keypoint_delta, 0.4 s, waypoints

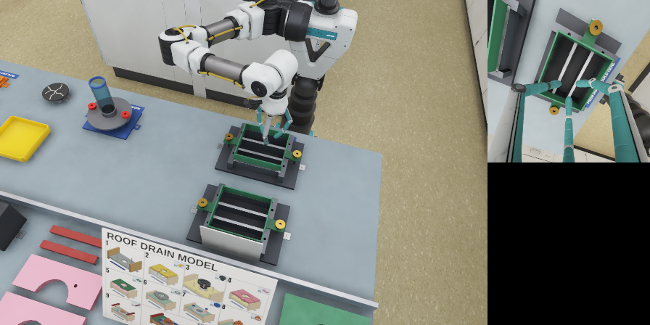R 126 884 711, 1 100 0, 35 0 94, 36, tips 0 -25 200, 21 12 200, -21 12 199. Base. Camera 1861, 4 83 56, 100 -5 0

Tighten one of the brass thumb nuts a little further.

R425500521544500503455500498t500500500i500500500m500500500
